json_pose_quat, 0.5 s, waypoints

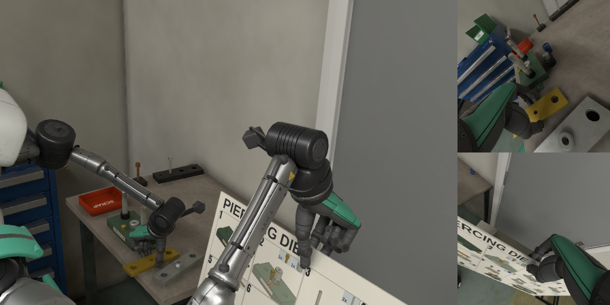R 443 -440 403, -18 -1 -98, 98 2 -18, 0, tips 16 39 124, 25 50 126, 7 52 125, -10 43 56, -22 42 51. L 506 180 15, 0 1 -100, 5 -100 -1, 38, tips 15 -21 124, 24 -74 125, 6 -74 125, -9 -40 62, -21 -40 56. Base. Camera -98 -944 907, 55 73 -42, 81 -58 4
{"right": {"position": [0.443, -0.440, 0.403], "rotation": [0.062, -0.697, -0.711, 0.068], "gripper": 0.000, "thumb": [0.016, 0.039, 0.124], "index": [0.025, 0.050, 0.126], "middle": [0.007, 0.052, 0.125], "ring": [-0.010, 0.043, 0.056], "little": [-0.022, 0.042, 0.051]}, "left": {"position": [0.506, 0.180, 0.015], "rotation": [0.005, -1.000, -0.027, 0.002], "gripper": 0.038, "thumb": [0.015, -0.021, 0.124], "index": [0.024, -0.074, 0.125], "middle": [0.006, -0.074, 0.125], "ring": [-0.009, -0.040, 0.062], "little": [-0.021, -0.040, 0.056]}, "base": [0.000, 0.000, 0.000]}

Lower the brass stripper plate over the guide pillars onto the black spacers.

{"right": {"position": [0.443, -0.439, 0.405], "thumb": [0.024, 0.075, 0.104], "index": [0.016, 0.027, 0.114], "middle": [0.004, 0.037, 0.116], "ring": [-0.011, 0.042, 0.056], "little": [-0.021, 0.041, 0.051]}, "left": {"position": [0.505, 0.181, 0.036], "rotation": [0.008, -1.000, -0.028, 0.002], "gripper": 0.023, "thumb": [0.018, -0.049, 0.116], "index": [0.023, -0.061, 0.122], "middle": [0.005, -0.061, 0.121], "ring": [-0.010, -0.041, 0.057], "little": [-0.021, -0.041, 0.052]}}
